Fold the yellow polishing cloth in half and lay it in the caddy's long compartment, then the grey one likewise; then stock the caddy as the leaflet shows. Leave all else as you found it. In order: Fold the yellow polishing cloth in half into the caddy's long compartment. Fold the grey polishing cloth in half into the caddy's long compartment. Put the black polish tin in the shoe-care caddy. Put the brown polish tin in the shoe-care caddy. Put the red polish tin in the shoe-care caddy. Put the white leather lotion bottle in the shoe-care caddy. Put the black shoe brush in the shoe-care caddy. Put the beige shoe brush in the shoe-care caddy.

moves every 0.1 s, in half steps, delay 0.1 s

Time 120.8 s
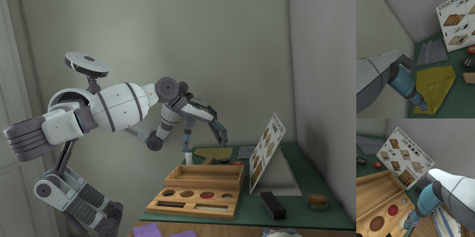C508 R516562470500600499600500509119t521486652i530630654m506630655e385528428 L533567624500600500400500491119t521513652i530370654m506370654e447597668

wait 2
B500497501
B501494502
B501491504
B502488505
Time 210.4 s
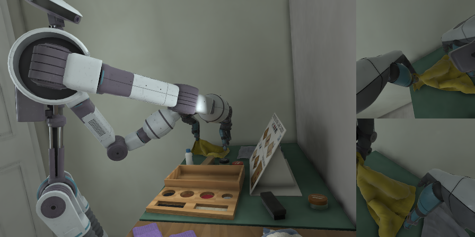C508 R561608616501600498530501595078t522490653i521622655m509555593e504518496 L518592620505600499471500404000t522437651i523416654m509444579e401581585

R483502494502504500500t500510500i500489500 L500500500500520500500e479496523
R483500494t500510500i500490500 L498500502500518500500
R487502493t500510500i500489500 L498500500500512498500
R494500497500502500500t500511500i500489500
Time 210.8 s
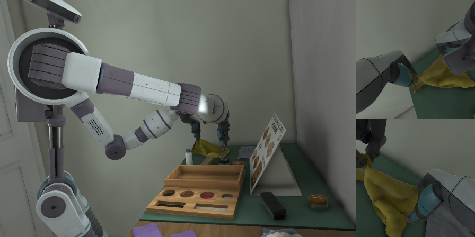C508 R558608614502600499532501595058t522503653i521608655m509555593e507518491 L518591620505600498460500408000t522437651i523416654m509444579e398581588

Rt500512500i500495500
Rt500511500i500495500
R500502500t499501500i500496500
Rt500508500i501487499m500500497
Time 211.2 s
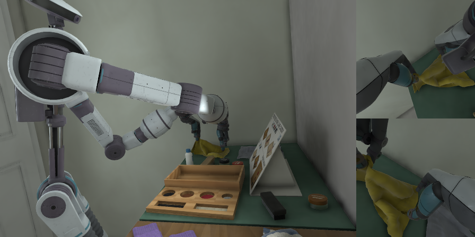C508 R558608614502600499533501594043t522514653i521600655m509555593e507518491 L518591620505600498459500409000t522437651i523416654m509444579e397581588

Rt499500500i500499500m499500500
Rt500502500i500499500
Rt500500499i499505501m500500502 L500500498
Rt500501500
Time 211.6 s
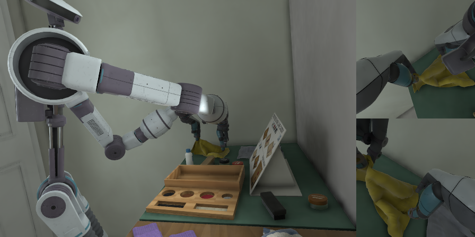C508 R558608614502600499533501594039t521516653i522597655m508555593e507518491 L518591620505600498459500409000t522437651i523416654m509444579e397581588

Ri500502500
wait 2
R500506500
R500514500
R500524500
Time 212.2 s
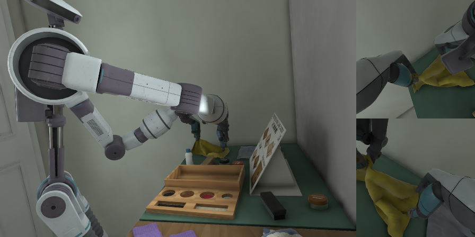C508 R558609614502600499533501594039t521517653i522599655m509555593e507518491 L518591620505600498459500409000t522437651i523416654m509444579e397581588

R500528500
R500526500
R500516500
R502506500
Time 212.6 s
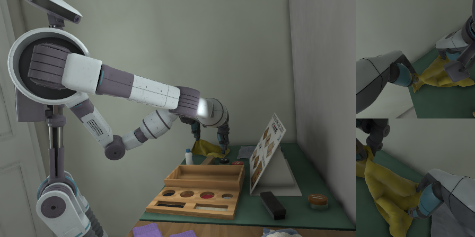C508 R558615614501600499533501594039t521517653i522599655m509555593e504522494 L518592620505600498459500409000t522437651i523416654m509444579e397581588

R500502500 L500500500
hold
hold
hold
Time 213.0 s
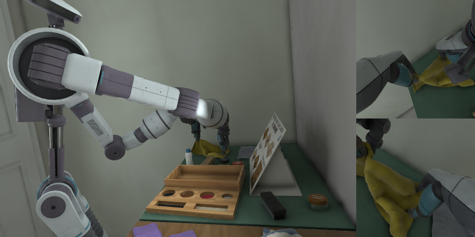C508 R558615614502600499533501594039t521517653i522599655m509555593e504522494 L518592620505600498459500409000t522437651i523416654m509444579e397581588

hold
R500502500
R500506500
R500508500
R500508500
